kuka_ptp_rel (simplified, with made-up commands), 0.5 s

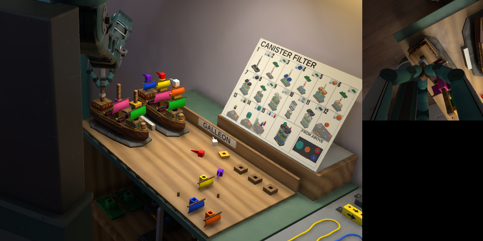R joints -20 51 47 38 -89 109, 584 257 967, -4 -2 -100, 9 -100 2, 7, tips 0 -11 152, 10 6 152, -11 7 152. Torso joints 745. Base. Camera -795 -590 1705, 82 32 -48, 39 -92 6

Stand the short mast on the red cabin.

PTP_REL {A1 0.02, A2 0.15, A3 -4.12, A4 0.13, A5 3.11, A6 -2.46}
GRIP(0.0)
